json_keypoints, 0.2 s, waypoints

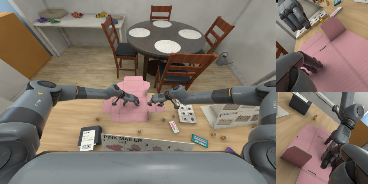R 454 -127 75, 2 10 -99, 14 98 11, 24, tips 17 18 108, 26 74 109, 6 44 75, -13 40 67. L 493 61 16, 1 -3 -100, -5 100 -3, 96, tips 17 12 121, 29 -106 123, 6 -107 125, -18 -107 121. Base. Head 0 54. Camera 118 2 719, 58 0 -81, 0 -100 0
{"right": {"points": [451.7, -139.8, 194.0, 450.6, -149.0, 72.4, 456.8, -105.5, 77.0], "thumb": [16.8, 18.1, 107.7], "index": [26.4, 73.7, 109.1], "middle": [5.6, 43.9, 74.9], "ring": [-13.1, 40.3, 67.0]}, "left": {"points": [491.7, 64.8, 136.4, 489.6, 118.9, 14.6, 495.6, 3.1, 18.3], "thumb": [17.2, 11.7, 121.5], "index": [29.1, -106.0, 123.5], "middle": [5.6, -107.4, 124.6], "ring": [-18.0, -107.0, 121.0]}, "base": [0.0, 0.0, 0.000], "head": [0.000, 0.950]}

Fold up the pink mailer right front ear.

{"right": {"points": [477.4, -173.2, 179.9, 475.5, -182.8, 58.3, 481.8, -139.6, 62.8], "thumb": [16.7, 18.0, 107.7], "index": [26.3, 73.8, 109.1], "middle": [5.6, 43.9, 75.0], "ring": [-13.1, 40.3, 67.1]}, "left": {"points": [492.9, 63.0, 123.2, 489.2, 120.0, 2.8, 495.8, 4.2, 3.6], "thumb": [17.2, 7.7, 122.4], "middle": [5.6, -108.1, 125.5]}, "head": [-0.001, 0.949]}
